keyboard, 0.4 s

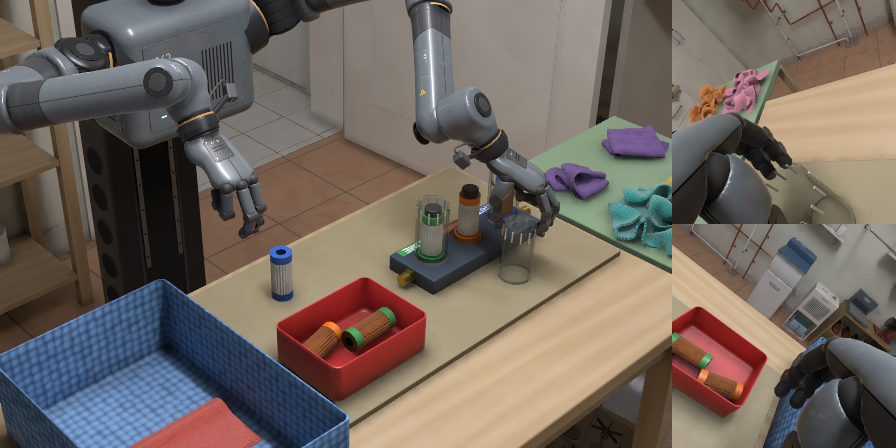R -157 912 1442, 0 100 0, 65 0 -76, 48, tips 17 14 123, 26 79 125, 6 79 125, -13 40 67. L 307 1039 1619, -1 100 0, -98 -1 20, 56, tips 17 -13 124, 27 -85 125, 6 -85 125, -13 -40 65. Base. Camera 1990, 0 54 84, 100 1 0

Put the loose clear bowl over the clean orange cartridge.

R> x1 L> f4 s1 z11 thumb 0 6 0 index 0 -3 0 middle 0 -3 0
